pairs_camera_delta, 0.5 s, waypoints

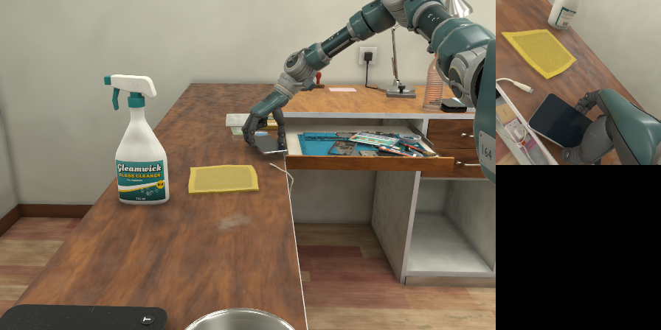R 49 -67 1271, 0 94 34, -95 10 -29, 67, tips 15 3 124, 24 85 126, 6 86 125, -10 40 59, -21 40 54. Camera 759, 0 -94 -35

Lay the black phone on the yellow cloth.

position x=-1 y=-10 z=-6 rotation rx=+0.2 ry=+0.1 rz=-0.1 grip=-14 thumb thumb_x=+1 thumb_y=+16 thumb_z=+0 index index_x=-1 index_y=-9 index_z=+0 middle middle_x=+0 middle_y=-7 middle_z=-1 ring ring_x=-1 ring_y=+2 ring_z=-4 little little_x=+0 little_y=+2 little_z=-3
